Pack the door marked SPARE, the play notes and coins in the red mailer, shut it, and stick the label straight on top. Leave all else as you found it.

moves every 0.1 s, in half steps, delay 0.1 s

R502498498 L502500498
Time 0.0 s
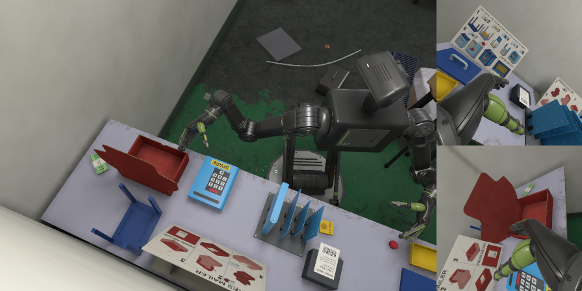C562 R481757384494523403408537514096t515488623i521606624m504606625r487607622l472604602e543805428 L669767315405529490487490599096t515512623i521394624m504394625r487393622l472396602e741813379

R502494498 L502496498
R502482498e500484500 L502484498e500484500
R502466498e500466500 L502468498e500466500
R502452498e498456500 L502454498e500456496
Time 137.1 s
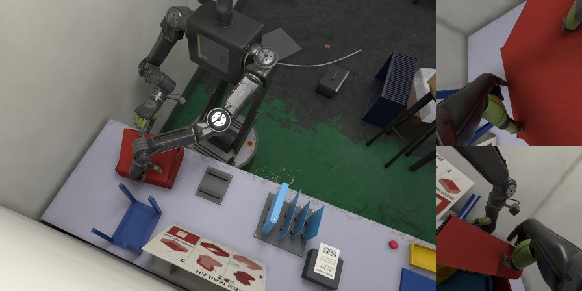C562 R428767406468575442464434435021t514521624i515571625m506544574r490540566l478539559e419786508 L432793368542590492590459514065t515507623i515397625m507457574r490460566l478461560e505736399

R503536506485500511500
R505536514481500510500t502501501
R506534517481500510500e515514550 Lt501500500
R507530513485500509500t502500501 Lt498503501
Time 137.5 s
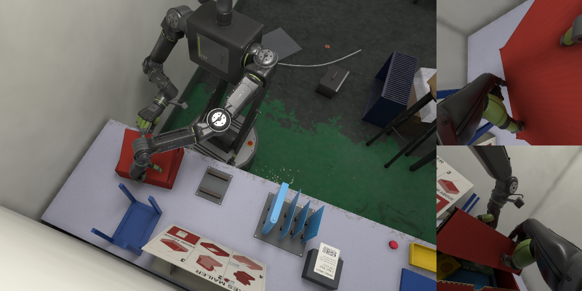C562 R427774407463566434468425443020t514523624i515572625m506544574r490540566l478539559e422790517 L432793368542591492590460514064t518506623i515397625m507457574r490460566l478461560e505736399

R505518507491500505500 Lt497503501
Rt502499500 Lt497502500
Li501501500
hold
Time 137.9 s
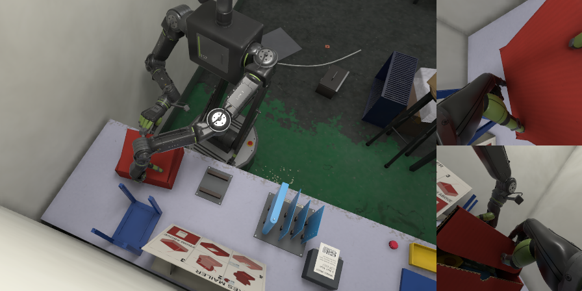C562 R428778408460560430471420448020t515523625i515572625m506544574r490540566l478539559e424792523 L432794368542591492590460514068t516509624i515397625m507457574r490460566l478461560e505736399

R502502500 Lt500503499i501497499
R502512502494498503500 Li501495499
R501524506487498507500t502499500 L502496500i501495499
R501530508485498507500t502499500
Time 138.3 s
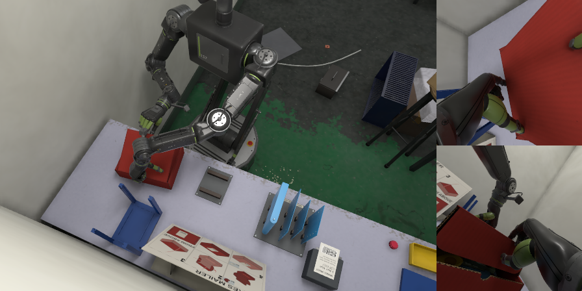C562 R428779408460558429472419449020t515523624i515572625m506544574r490540566l478539559e424792524 L432794368542591492590460514071t515511623i515395624m507457574r490460566l478461560e505736399

R501526506489498505500
R501514506506498499500i500499500
R502502504521500490500
R502494502528500485500i500498500 Li500501500
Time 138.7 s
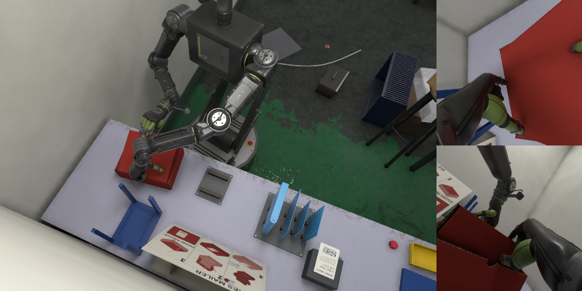C562 R428784410460554426474416452021t516522624i515572625m506544574r490540566l478539559e426793528 L432793368542591492590460514072t515512623i516393623m507457574r490460566l478461560e505736399

R502494504530500485500t500501500
R502496504530500485500t500505500i500496500
R502498504532502483500t500508499i501492499m500500497r500500498l500501498 L504500502
R501504506532502483500t499500500i500499500m499500500r500499500l501500500e482484460
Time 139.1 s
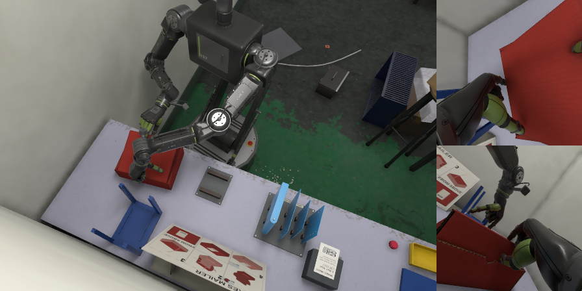C562 R428784411468573440465432436021t516522624i515572626m506544574r490540566l478539559e422791523 L432793368542591492590460514072t515512623i515394623m507457574r490460566l478461560e505736399

R503512508530500485500m500500501r500500501 L504496500
R503518508527500486500r500500501l500500501 L502478498i500502500
R503522506525500488500 L500458496i500502501
R502524504517500492500 L500440496i500500501
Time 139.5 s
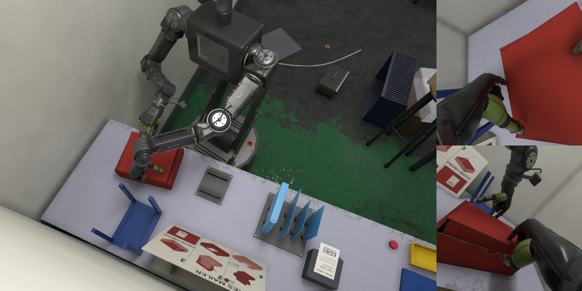C562 R429787413477588458458452423020t515523624i515573626m506544574r490540566l479539559e419788516 L432792368542591492590460514071t515512623i515395623m507457574r490460566l478461560e505735399

R502524504509500495500i500497499 L501434494i500499500
R502524504504500496500 L501444494
R502518502504500498500i500496499 L500458498
R502500500500500500500 L502476498
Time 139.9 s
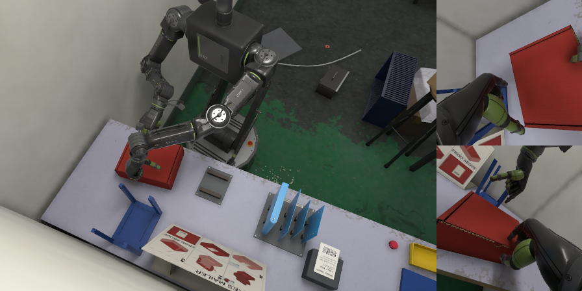C562 R429793414482592466456461419021t515522624i515573625m507544574r490540566l478539559e420788515 L432780366541591492590460514070t515512623i515397625m507457574r490460566l478461560e503729399

R502482502498500502500
R504466504496500502500
R505456509496500502500i500501501
R507456515
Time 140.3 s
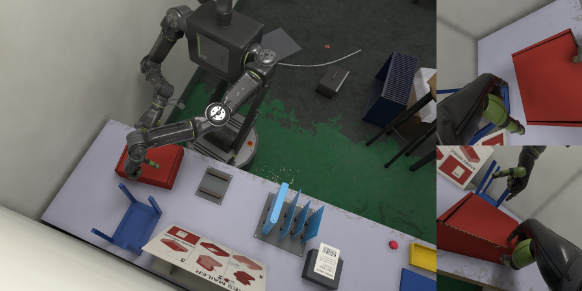C562 R429791414481592465456460419019t515522624i515570625m507544574r490540566l478539559e419788515 L431777366542591492590460514070t515512623i515398625m507457574r490460566l478461560e503727399

R506462517e489490491
R503478512e491492493
R502492504e496498496
Re500500498
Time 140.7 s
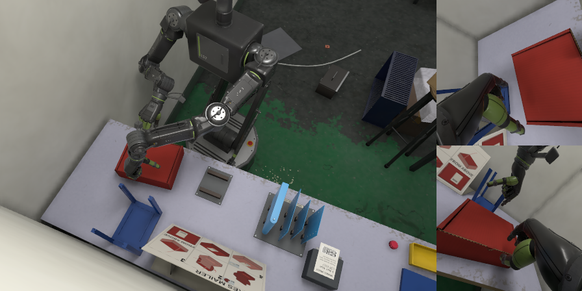C562 R430783417481591464457459420020t515522624i515572626m507544574r490540566l478539559e418787514 L431777366542591492590460514070t515512623i515398625m507457574r490460566l478461560e503727399

hold
hold
hold
hold
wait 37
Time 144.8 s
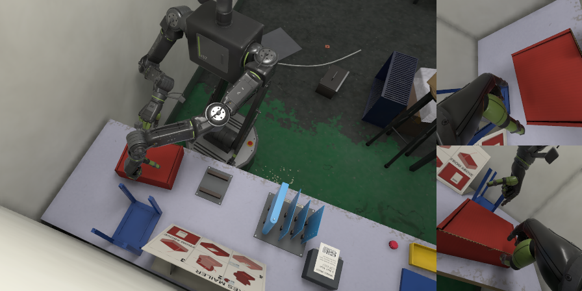C562 R430783417481591464457460419020t515522624i515572626m507544574r490540566l478539559e418787514 L431777366542591492590460514071t515512623i515396624m507457574r490460566l478461560e503727399

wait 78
Li501498499m499500503
Li504498500m499496520
Li506498500m498474543
Li507497500m499451544
Lm500444526
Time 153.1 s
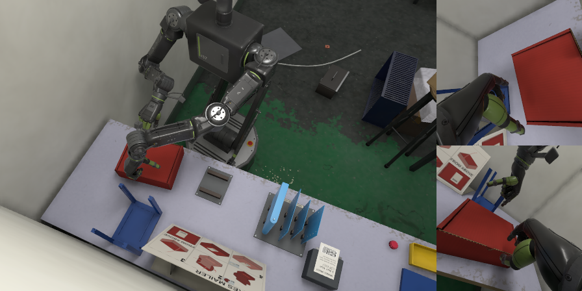C562 R430783417481591464457460419020t515522624i515572626m507544574r490540566l478539559e418787514 L431777366542591492590460514073t515512623i519396625m505451599r490460566l478461560e503727399

Lm502467507
Lm502483500
hold
hold
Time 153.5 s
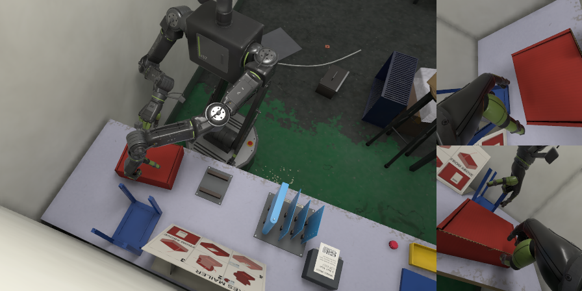C562 R430783417481591464457460419020t515522624i515572626m507544574r490540566l478539559e418787514 L431777366542591492590460514096t515512623i524396625m506398625r490460566l478461560e503727399

B500501498
B499510488
B498525471
B498539455
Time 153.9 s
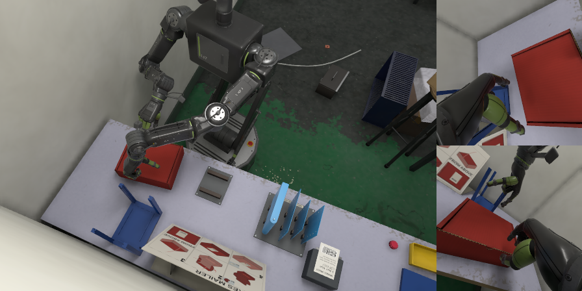C562 R430784418481591464455460420020t515522624i515572626m507544574r490540566l478539559e419787514 L430777366542590491590459513096t515512623i524396625m507394625r490460566l478461560e503727399

B498545448
B498543451
B499533463
B500517481
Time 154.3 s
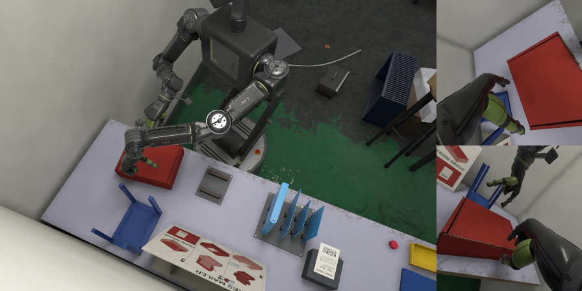C562 R435783419475591468445459427020t515522624i515572626m507544574r490540566l478539559e437787517 L429777368540591486592460500096t515512623i524396625m507394625r490460566l478461560e503727391

hold
hold
hold
hold
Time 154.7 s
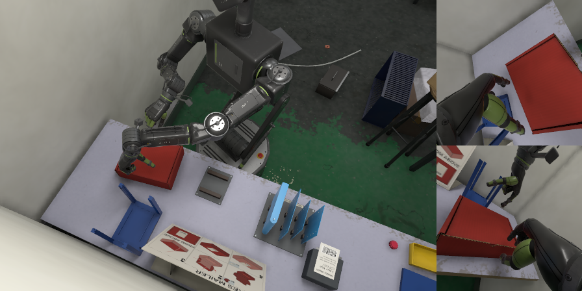C562 R434784420475592469442460429020t515522624i515572626m507544574r490540566l478539559e441787518 L426777370540590484591459497096t515512623i524396625m507394625r490460566l478461560e502727390

hold
hold
R502498500
hold
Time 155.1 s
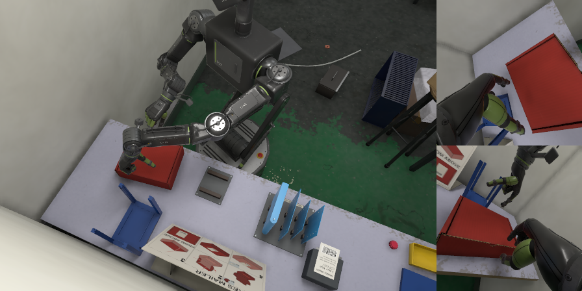C562 R435783420475591469442460429020t515522624i515572626m507544574r490540566l478539559e441787517 L427777369539591485592460497096t515512623i524396625m507394625r490460566l478461560e503727389

hold
hold
hold
hold
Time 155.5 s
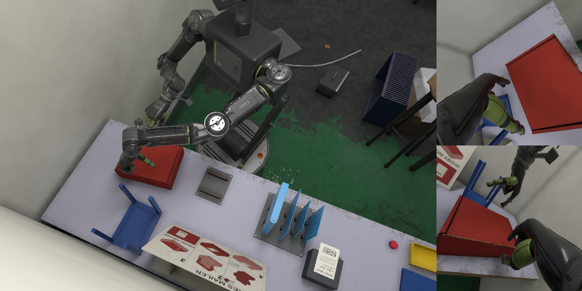C562 R435783420475591468442460429020t515522624i515572626m507544574r490540566l478539559e441787517 L426777370539591484591460497096t515512623i524396625m507394625r490460566l478461560e503727389

hold
hold
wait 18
Rt500505500i500493500 L517478490503500508500t500484502i500511501m500511500
R502496500 L534458479504500516500t500483502i500512501m500512500
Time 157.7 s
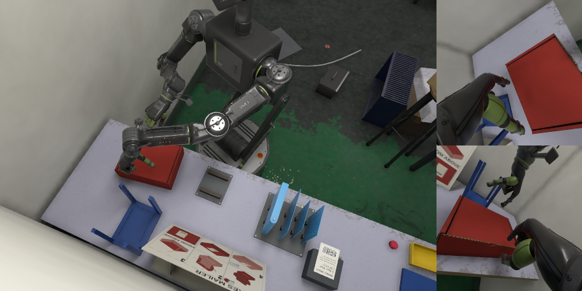C562 R435783420475591469442460429020t515522624i515571626m507544574r490540566l478539559e441787517 L426777370539591485592460497096t515511623i524396625m507394625r490460566l478461560e503727389

Rt500505500i500493500 L554438465508500527500t500485501i500511500m500512500
Rt500505500i501493500 L564424458509500533500t500490500i500508499m500512500
Rt500504500i501493500 L569416452511500535500t500489499i500509499m500512500
Rt500504500i501493500 L567416454511500535500t500488500i500511500m500512500
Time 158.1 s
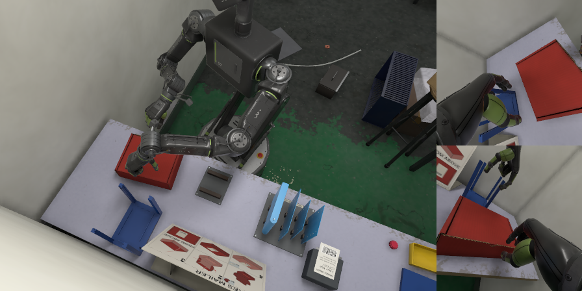C562 R435783420475591469442460429008t515529625i516561626m507544574r490540566l478539559e441787517 L437763362519598490598481495065t515492625i524412625m506412625r490460566l478461560e521729374

Rt500505500i501493500 L565420452511500535500t500489500i500512500m500512500
R500500502t500505500i501493499 L565422450511500535500t500491500i500512500m500512500e589502470
Rt499505500i500494499 L565424448511500535500t500499500i500501500m500502500
R500498500500498500500t500505500 L565430446511502535500t500493499i500503500m500503499r500499498l501500498
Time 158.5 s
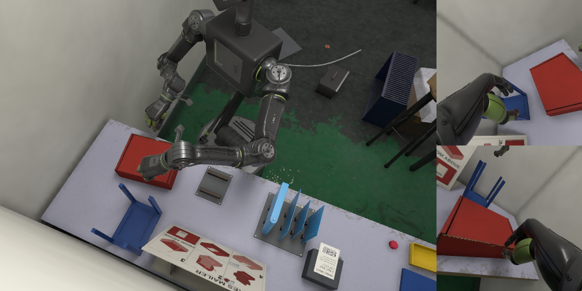C562 R435783420475591469442460429000t515535625i517553626m507544574r490540566l478539559e441787517 L450746351492600498600508495037t515479625i524427625m506427625r490460566l478461560e542730364

R495494491500492500500t500505500 L566438442511502535500t500501500i500501500m500501500r500499500l501500500
R486490483500484498500t500505500i500499500 L566442436511502537500t500495499i500505499m500505499r500500499l500500499
R479488472502474498500t500503499i501497499 L566452434509504535500t500500501i500503500m500502500r500500501l500500501
R473486465502468498500t500508497i501492497m500500498r500500499l501500499 L569462430507504535500t500496500i500502500
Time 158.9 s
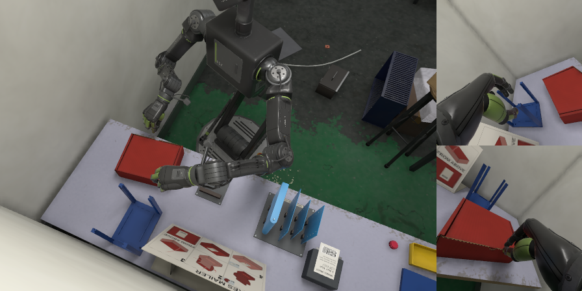C562 R433782417478592467449460424000t515539625i517552626m507544574r490540566l478539559e438785517 L463732337465593506593536495032t515476624i524429625m506430625r490460565l479461559e557732362

R471484463500466498500t500505498i501494498m500500497r500500497l501500497 L573474428505502537500t500501500i500499500r500500501
R471484461500466498500m500500497 L581484429502500538500i500500501e546522504
R474484459500466498500m500500497r500500497 L590488436499496536500i500500501e554522507
R474484459498464500500m500500497r500501498l500501498 L597490447497494536500i500501500e557526511
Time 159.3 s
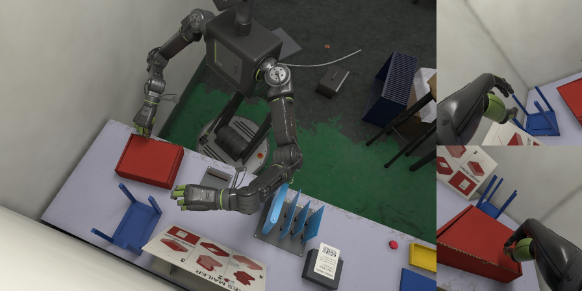C562 R427779407488593464470462413000t515540624i517551625m507544571r490540563l479539557e430777516 L479727321441580509580560496032t515476624i524429626m506430625r490460566l479461560e567737363

R474486459496464500500i501496499r500501498 L600488461497492536500
R473488461496466500500 L603482469497490536500
R475490464496466500500m500500499 L606478480497488532500
R475490464496466500500t501504499 L608476486499486532500
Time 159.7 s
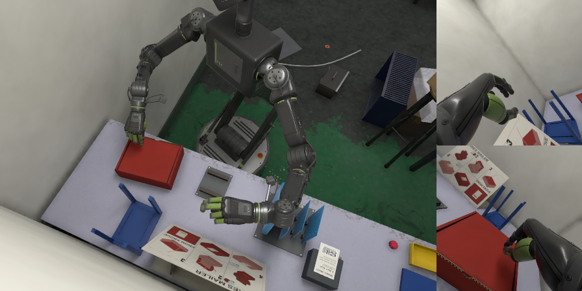C562 R423777398497592461494461408000t515540624i517551626m507544569r490541561l479540555e423769512 L500724311421561503561579499032t515476624i524430625m506430625r490460566l479461560e582743366

R477492464496466500500 L607476490499486530500
R481494468496466500500 L605478494499486528500
R483496472494468499500t500504498 L607478498499486528500e539536532
R484496476494468499500 L606482500500484526500e531540533
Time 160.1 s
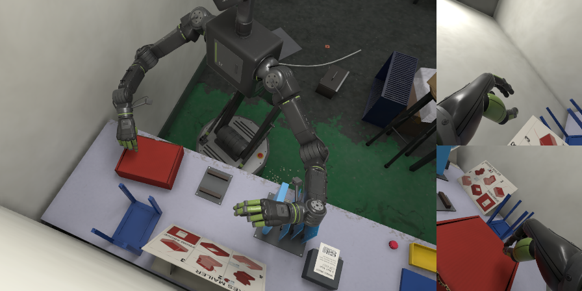C562 R418776390508591460518459411000t515539625i517551625m507544568r490541561l479540555e421762504 L523718308409542492542591504032t515476624i524430625m506430625r490460566l479461560e596749373

R486500481496466498500 L606488502502482522500
R486498483496466498500i500497499 L608488502502482522500
R487500485496466498500 L608496504502482520500
R487500485496468500500 L606504504502480516500
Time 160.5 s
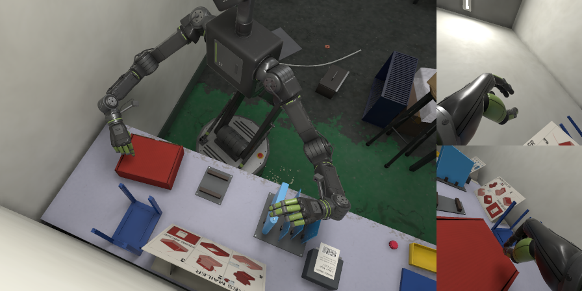C562 R416776385520590460539455419000t515539624i517550625m507544568r490541561l479540555e422758492 L547714307406525479524597509032t515476624i524430625m506430625r490460566l479461560e603757381

R491500487496474500500 L604514506505478513500
R495500493496482500500 L602522508507478509500e523526538
R496500500498490500500 L600534507508476505500e524522540
Rt501504499 L596544509508476501500e520522540
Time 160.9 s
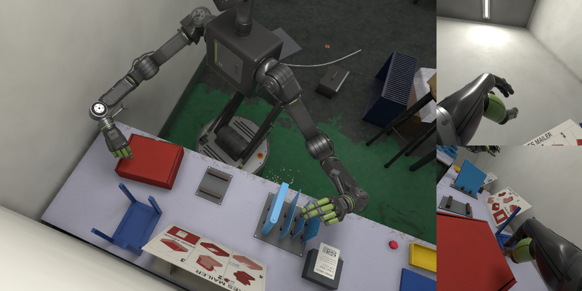C562 R414776382528588462552453429000t515539624i517550625m507544568r490541561l479540555e425751479 L571717306409518463513598515032t515476624i524430625m506430625r490460566l479461560e607764389

R500498504 L588556508509476495500e518524540
Ri501498499 L580562507511474491500e518522542
Rt500504499 L572572507511474489500e518520544
L566578506511474487500
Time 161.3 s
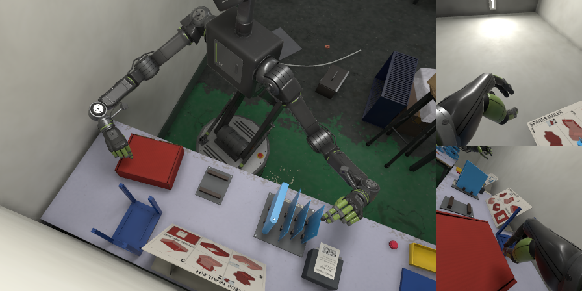C562 R414776382528588462552453429000t515538624i517549625m507544568r490541561l479540555e426750478 L591731307419525447514596525032t515476624i524430625m506430625r490460566l479461560e612770399

R500498502t500504499i500501500m500500501 L560584506514476483500
Ri500501500l500500501 L554586507514476481500
Rt500504498m500500501r500500501 L548590506514474481500
Rm500500501 L542592506514474481500e506518541
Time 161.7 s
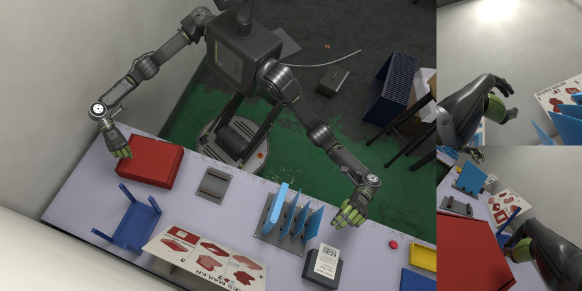C562 R414776382528588462552453429000t515538625i518549625m507544569r490541561l479540556e426750478 L604750307434540436520591537032t515476624i524430625m506430625r490460566l479461560e614774408

L540594506514476479500e506514541
Ri500500499 L538594506514476479500e501514534
Rm500500499r500500499l500500499 L534592503514476479500e497516532
L530586503514476481500
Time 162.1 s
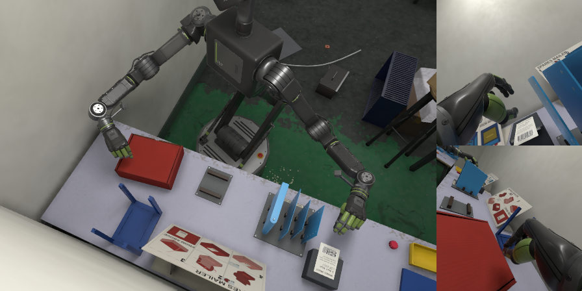C562 R414776382528588462552453429000t515537624i518548625m507544570r490541562l478540556e426749478 L614772307454555431525583550032t515476624i524430625m506430625r490460566l479461560e615778417

Ri500501500 L522566504511482487500
L514544503507488491500
L508520503503494494500
Rr499501499
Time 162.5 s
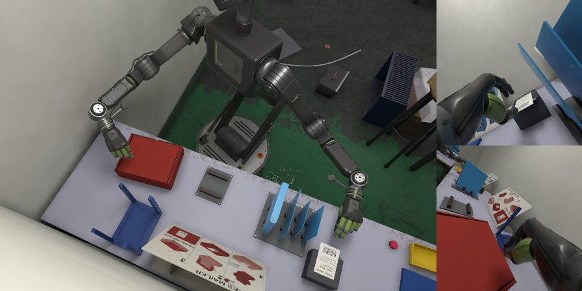C562 R414776382528588462552453429000t515537624i518548625m507544569r490541561l478540555e426750478 L619786308468564430526577558032t515476624i524430625m506430625r490460566l479461560e614781421

Rm500500499
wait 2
Ri500502500
R500498504i500502500
Rt500504498i500502500 L498496504
R500498504
hold
R500498504t500504499i500502500 L500496502
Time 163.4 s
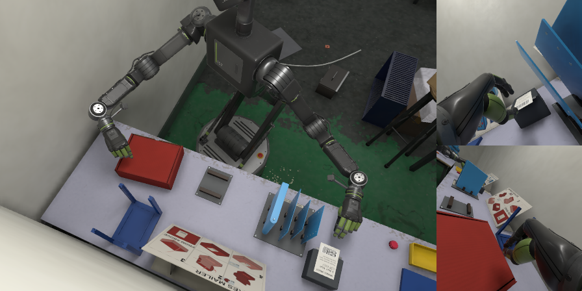C562 R414776382528588462552453429000t515537623i518548625m507544568r490542560l478540555e426750478 L619786308468564430526577558032t515476624i524430625m506430625r490460566l479461560e614781422

Ri500502500
Ri500502500 L498506498496498502500
Ri500502500 L497524492487498507500
Ri500502500 L494542483479500510500
Ri500502500 L490550477473498512500
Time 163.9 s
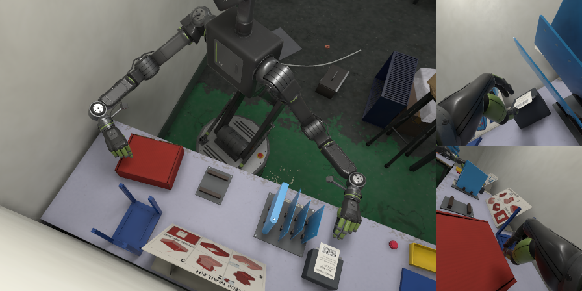C562 R414776382528588462552453429000t515537624i518548625m507544568r490542560l478540555e426750478 L619789307468560427524580555032t515476624i524430625m506430625r490460566l479461560e610783420

Ri500502500 L486542475477498510500
Ri500502500 L485522472487500505500
Ri500502500 L487504471494500501500
Ri500502500 L488498473
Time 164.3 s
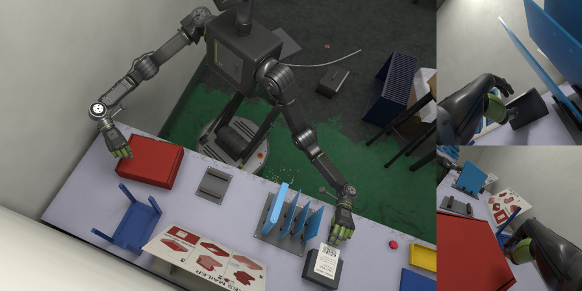C562 R414776382528588462552453429000t515537624i518548625m507544568r490542560l478540555e426750478 L616797300464546419518589542032t515476624i524430625m506430625r490460566l479461560e600785409

Ri500502500 L492498479
Ri500502500 L495496491
Ri500502500 L498496500
Ri500502500
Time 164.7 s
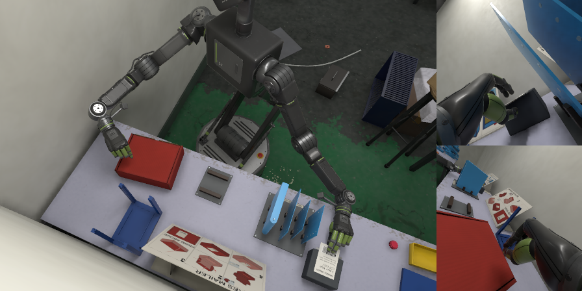C562 R414776382528588462552453429000t515537624i518548625m507544568r490542560l478540555e426750478 L614797295464545418518589541032t515476624i524430625m506430625r490460566l479461560e599783404

Ri500502500
Ri500502500 Lt500496500i500505500m500504500
Ri500502500
Rt500503499i500502500 Lt500496500i500505500m500504500
Ri500502500 Lt500496500i500505500m500504500
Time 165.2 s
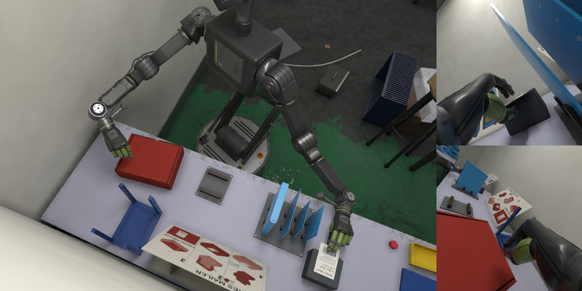C562 R414776382528588462552453429000t515537624i518548625m507544568r490542560l478540555e426750478 L614797295464545418518589541025t515474624i524434625m506433625r490460566l479461560e599783404

Ri500502500 Li500505500m500504500
Ri500502500 Lt500496500i500506500m500504500
Ri500502500 Lt500496500i500506500m500504500
Rt500504499i500502500 Lt500496500i500506500m500504500
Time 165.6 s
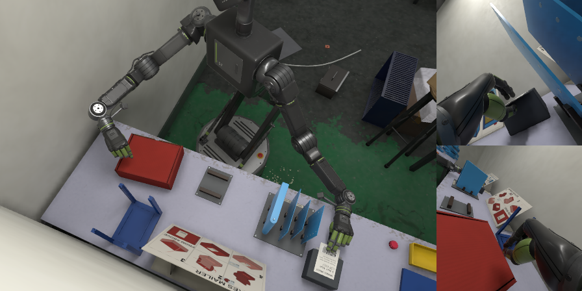C562 R414776382528588462552453429000t515537624i519548625m507544568r490542560l478540555e426750478 L614797295464545418518589541016t515469624i524440626m506437625r490460566l479461560e599783404

Ri500502500 Lt500496500i500506500m500504500
Ri500502500 Lt500496500i500506499m500505500
Ri500502500 Lt500496500i500502499m500505500
Ri500502500 Lt499496500m500505500
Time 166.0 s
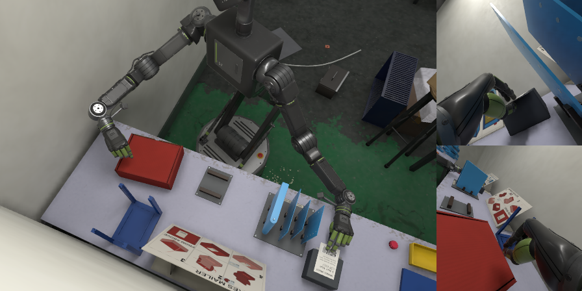C562 R414776382528588462552453429000t515537624i519548625m507544568r490542560l478540555e426750478 L614797295464545418518589541005t516464624i524447626m506443625r490460566l479461560e599783404

Ri500502500 L500492504t499496500m500505500
Ri500502500 L500482504t500495500m499500500
L500476502t500497499m500501499
L500474502t501494498i499503499m500504498r500500498l500500498
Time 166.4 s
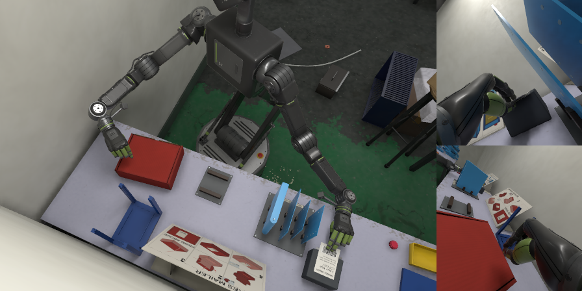C562 R414776382528588462552453429000t515537624i519548625m507544568r490542560l478540555e426750478 L614796295464545418518589541000t515461625i524447625m506446626r490460566l479461560e599784405

L501468506t501493497i498505499r500500497
L503462510i499504499r500500497l501500497e512500517
L503454512t501492497i499505498m499504498r500500497
L503446512r500500497l501499498
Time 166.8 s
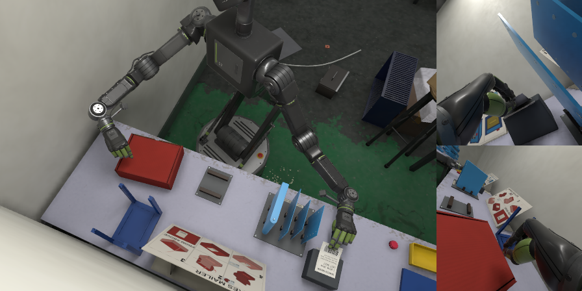C562 R414776382528588462552453429000t515537624i519548625m507544568r490542560l478540555e426750478 L614790296464545418518589542000t515460624i523448625m507448625r490460563l479461557e601784407

L505446511i499503499r500500497l500500498
L505452511r500500497l500500498
L503466508l500500498
L501482506i499504499r500499497l500499498
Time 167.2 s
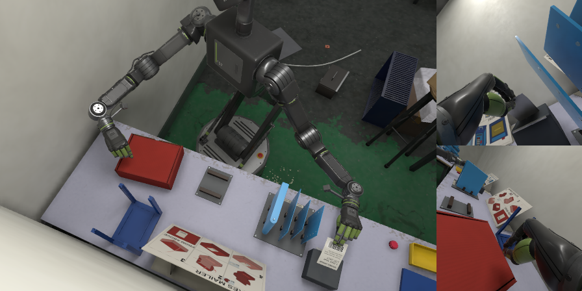C562 R414776382528588462552453429000t515537624i519548625m507544568r490542560l478540555e426750478 L615779298464546418518589542000t515460624i524448625m506448625r490460560l479460555e604784411

hold
hold
Lt500492498r500499499l500499498
L502486498500502500500
